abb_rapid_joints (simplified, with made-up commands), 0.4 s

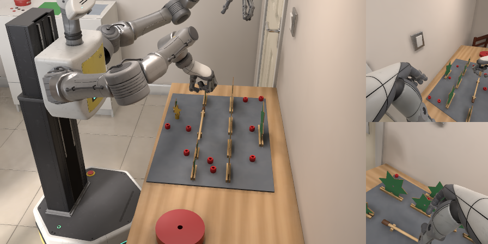R joints 103 55 -74 110 -103 74 -99, 563 -29 160, -1 14 -99, 100 6 0, 11, tips 17 32 122, 18 70 124, 7 47 80, -11 44 71. L joints 77 66 -18 81 106 -100 20, 639 333 349, -22 -37 -90, -86 52 0, 104, tips 9 10 133, 25 -112 135, 6 -113 135, -11 -113 131. Torso joints 530. Base. Camera 749 -1334 893, -16 82 -55, 98 19 -1
T_ROB_R: MoveAbsJ [102.5,55.2,-74.5,110.3,-102.8,74.4,-99.2], v10, fine, tool0;
T_ROB_R: g_MoveTo 10.6;
T_ROB_R: Set_thumb [16.6,31.5,122.1];
T_ROB_R: Set_index [18.2,69.8,124.0];
T_ROB_R: Set_middle [6.7,46.7,80.4];
T_ROB_R: Set_ring [-10.8,43.7,71.2];
T_ROB_L: MoveAbsJ [76.7,66.2,-18.0,81.1,106.2,-100.0,19.5], v10, fine, tool0;
T_ROB_L: g_MoveTo 103.7;
T_ROB_L: Set_thumb [8.8,9.9,133.1];
T_ROB_L: Set_index [24.9,-112.5,134.8];
T_ROB_L: Set_middle [6.5,-112.6,135.3];
T_ROB_L: Set_ring [-11.3,-113.2,131.3];
Set_torso [530.1];
Set_base [0.0,0.0,0.0];

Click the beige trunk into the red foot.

T_ROB_R: MoveAbsJ [92.6,57.7,-75.7,115.8,-112.3,65.5,-92.5], v200, fine, tool0;
T_ROB_R: Set_thumb [16.4,31.6,122.1];
T_ROB_R: Set_index [17.3,69.6,123.9];
T_ROB_R: Set_middle [6.7,47.0,81.1];
T_ROB_R: Set_ring [-11.1,42.9,71.8];
